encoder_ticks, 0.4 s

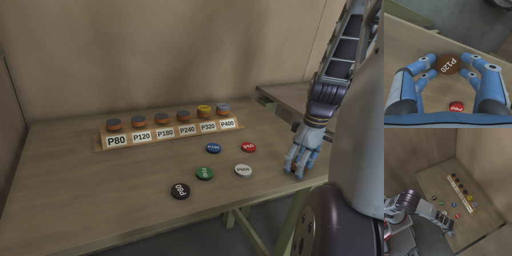R joints 43 36 116 0 28 -155, 626 -337 15, 0 0 -100, -37 93 0, 47, tips 18 -31 147, 18 33 146, -18 32 146, -18 -33 146. Torso joints 439. Camera 223 207 465, 79 -35 -50, -38 -92 6
2541,2456,3371,2049,2366,279,47,18,-31,147,18,33,146,-18,32,146,-18,-33,146,439

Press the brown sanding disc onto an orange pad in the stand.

2542,2461,3372,2048,2360,280,2,18,-8,141,18,1,137,-18,1,138,-18,-2,137,439
